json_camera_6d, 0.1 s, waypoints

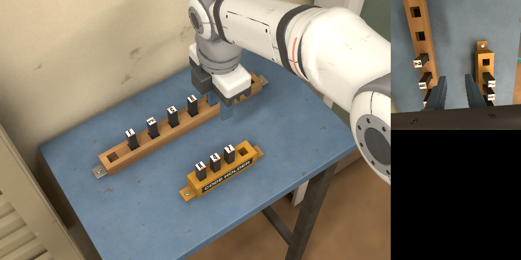R 43 -43 917, 5 56 83, 54 68 -49, 28. Camera 854, -4 -55 -84
{"arm": {"position": [0.043, -0.043, 0.917], "rotation": [0.839, -0.472, 0.270, 0.542, 0.684, -0.488], "gripper": 0.028}}

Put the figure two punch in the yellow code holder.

{"arm": {"position": [0.031, -0.088, 0.958], "rotation": [0.838, -0.473, 0.273, 0.544, 0.685, -0.485], "gripper": 0.028}}
